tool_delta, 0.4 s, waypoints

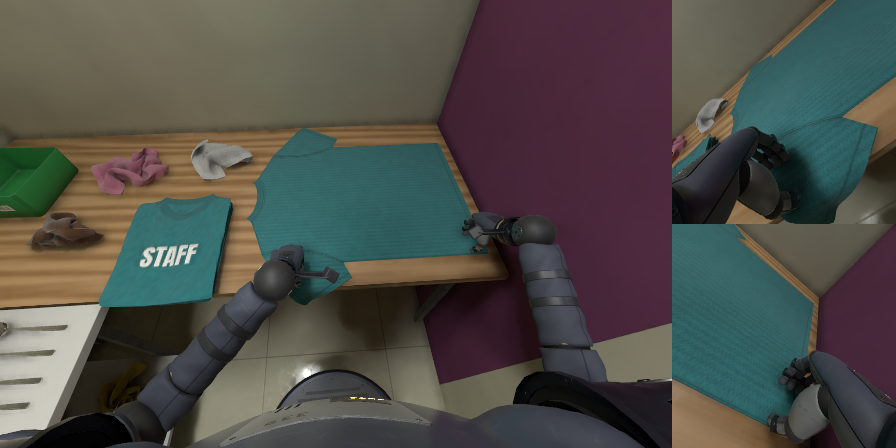R 384 640 399, 0 100 0, 0 0 100, 40, tips 15 19 124, 21 74 125, 4 74 125, -12 75 122, -27 77 109. L -98 639 298, 0 100 0, 4 0 -100, 40, tips 15 -19 124, 21 -74 125, 4 -75 125, -12 -75 122, -27 -77 109. Base. Head -5 54. Camera 663, 0 81 58, 100 0 0

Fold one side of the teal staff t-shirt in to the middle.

R501502509500500500499t500501499i500500500m500500500r500500500l500500500 L500500506500500500499t500500500i500499500m500500500r500500500l500500500 B500500500
